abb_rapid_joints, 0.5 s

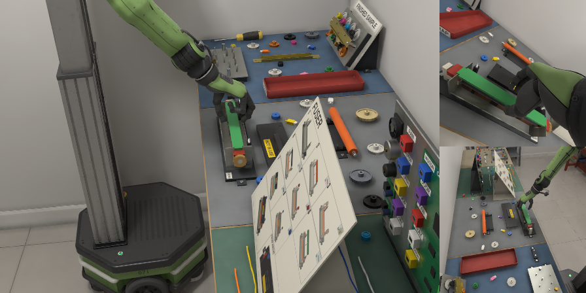R joints -53 83 97 -9 86, 332 -492 94, 0 0 -100, 100 -6 0, 39, tips 15 20 124, 23 74 125, 6 74 125, -10 40 66. Torso joints 874. Base. Camera 158 -1817 843, 8 84 -53, 99 -14 -6
MoveAbsJ [-52.8,82.8,97.1,-9.0,85.5], vmax, fine, tool0;
g_MoveTo 38.8;
Set_thumb [14.9,20.2,124.1];
Set_index [23.4,74.0,125.5];
Set_middle [6.2,74.0,124.9];
Set_ring [-10.1,40.4,66.2];
Set_torso [874.4];
Set_base [0.0,0.0,0.0];

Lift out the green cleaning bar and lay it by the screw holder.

MoveAbsJ [-52.9,83.1,97.2,-9.1,85.9], vmax, fine, tool0;
g_MoveTo 38.7;
Set_thumb [15.0,20.0,124.1];
Set_index [23.5,74.2,124.7];
Set_middle [6.1,74.0,124.9];
Set_ring [-10.2,40.9,65.8];
Set_torso [857.9];
